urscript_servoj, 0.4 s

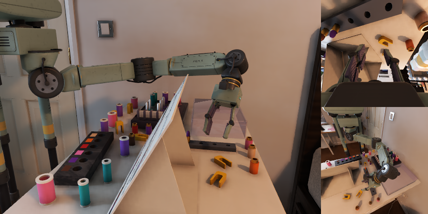R joints -38 93 84 57 -125 -98 -95, 820 -18 87, -24 -53 -82, 94 -35 -6, 50. Torso joints 590. Base. Camera 775 -753 377, -17 94 -28, 98 18 -1
servoj([-0.6698, 1.6181, 1.4703, 1.0027, -2.1785, -1.7170, -1.6509])
rq_move(149)
set_torso([0.590])
set_base([0.000, 0.000, 0.0000])

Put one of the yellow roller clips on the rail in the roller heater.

servoj([-0.5282, 1.5513, 1.4365, 0.9584, -2.2135, -1.6454, -1.6692])
set_base([0.000, 0.000, -0.0001])
